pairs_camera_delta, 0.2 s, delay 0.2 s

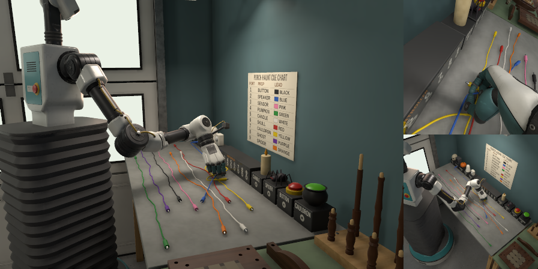R 80 168 1254, 21 90 39, 28 33 -90, 0, tips 17 38 106, 19 52 106, 7 45 63, -10 43 56, -22 42 51. Base. Camera 419, -2 -98 -19

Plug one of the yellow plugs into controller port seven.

position x=-38 y=+0 z=-3 rotation rx=+0.0 ry=-0.2 rz=+0.1 thumb thumb_x=+2 thumb_y=+13 thumb_z=-7 index index_x=+2 index_y=-7 index_z=-4 middle middle_x=+0 middle_y=+0 middle_z=+0 ring ring_x=+0 ring_y=+0 ring_z=+0 little little_x=+0 little_y=+0 little_z=+0 | base forward=+0 left=+0 turn_left=+0.0
